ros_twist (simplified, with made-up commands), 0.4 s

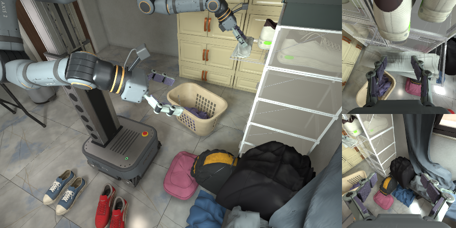R 616 -237 1019, 68 53 -50, 59 -81 -5, 106. L 675 377 916, 64 19 -75, 28 -96 0, 63. Camera 801 -596 1348, -36 62 -70, 89 45 -7

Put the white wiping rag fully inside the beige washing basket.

right_twist: {linear: {x: 0.000, y: 0.000, z: 0.000}, angular: {x: 0.00, y: 0.00, z: 0.00}}
right_gripper: {position: 0.106}
left_twist: {linear: {x: 0.000, y: 0.000, z: -0.017}, angular: {x: 0.00, y: 0.00, z: 0.00}}
left_gripper: {position: 0.063}
